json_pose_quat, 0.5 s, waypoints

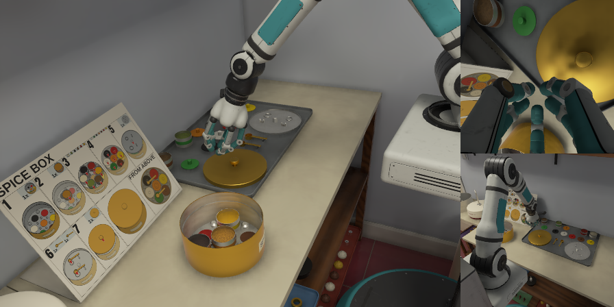R 610 198 123, 33 21 -92, -94 17 -30, 22, tips 0 -19 147, 19 -6 147, 11 15 147, -11 15 146, -18 -6 147. Base. Camera 1 960 708, 51 -68 -53, -83 -55 -9
{"arm": {"position": [0.610, 0.198, 0.123], "rotation": [0.196, -0.645, 0.738, -0.029], "gripper": 0.022, "thumb": [0.000, -0.019, 0.147], "index": [0.019, -0.006, 0.147], "middle": [0.011, 0.015, 0.147], "ring": [-0.011, 0.015, 0.146], "little": [-0.018, -0.006, 0.147]}, "base": [0.000, 0.000, 0.000]}

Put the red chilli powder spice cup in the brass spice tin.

{"arm": {"position": [0.715, 0.038, 0.112], "rotation": [0.216, -0.516, 0.825, -0.081], "index": [0.019, -0.007, 0.147], "middle": [0.011, 0.016, 0.147], "ring": [-0.011, 0.015, 0.147]}}
